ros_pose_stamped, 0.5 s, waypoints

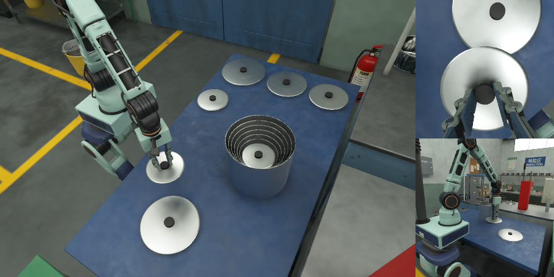R 379 -141 167, 0 -1 -100, -51 -86 1, 30. Base. Camera 866 -506 971, -39 51 -77, 85 51 -9
pose: {position: {x: 0.3787, y: -0.1411, z: 0.1670}, orientation: {x: 0.964, y: -0.266, z: 0.002, w: 0.004}}
gripper: {position: 0.0302}
base: {forward: 0.0000, left: 0.0000, turn_left: 0.000}

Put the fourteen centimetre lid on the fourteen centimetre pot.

pose: {position: {x: 0.5130, y: -0.0340, z: 0.2661}, orientation: {x: 0.994, y: -0.105, z: 0.000, w: 0.001}}
gripper: {position: 0.0209}
base: {forward: 0.0000, left: 0.0001, turn_left: 0.000}
